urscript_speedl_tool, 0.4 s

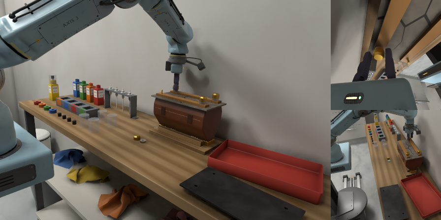R 49 164 889, 0 100 0, -12 0 -99, 33. Base. Camera 350, 1 28 96, 100 -5 0

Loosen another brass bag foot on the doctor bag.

speedl(in_tool([-0.027, -0.009, 0.000, 0.00, -0.01, 1.94]), a=5)
rq_move(138)
set_base([0.000, 0.000, 0.000])
